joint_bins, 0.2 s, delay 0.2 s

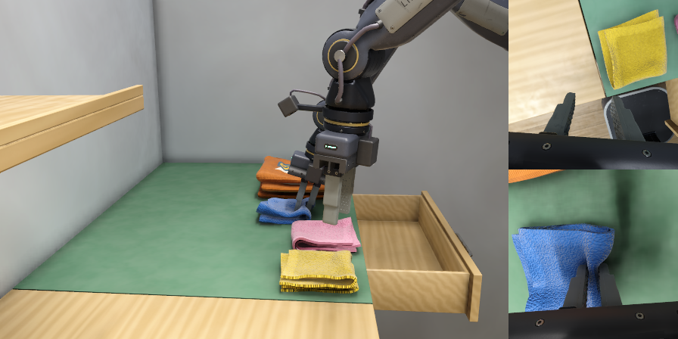R joints -15 69 -31 84 26 17 72, 593 -201 801, 28 -1 -96, -96 4 -28, 13. L joints 8 43 11 93 -36 46 4, 527 211 937, 8 -3 -100, -35 -94 0, 43. Torso joints 584. Base. Camera 545 964 1192, 13 -96 -25, -99 -13 -2

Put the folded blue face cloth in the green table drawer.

128 128 127 126 128 131 128 12 128 128 128 128 128 128 128 100 128 128 128 128
